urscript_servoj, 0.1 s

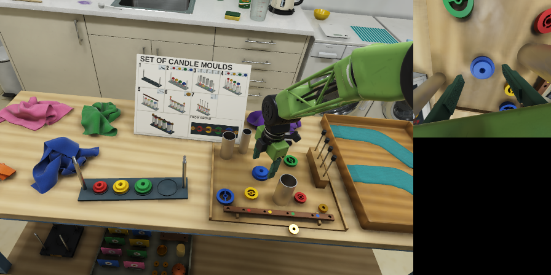R joints 12 42 97 0 41 82, 877 -175 55, 0 0 -100, -100 8 0, 82. Torso joints 570. Base. Camera 445 346 760, 61 -40 -68, -48 -87 8
servoj([0.2116, 0.7334, 1.6879, 0.0052, 0.7178, 1.4319])
rq_move(55)
set_torso([0.570])
set_base([0.000, 0.000, 0.0000])

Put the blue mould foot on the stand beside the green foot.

servoj([0.2104, 0.7397, 1.6918, 0.0049, 0.7079, 1.4339])
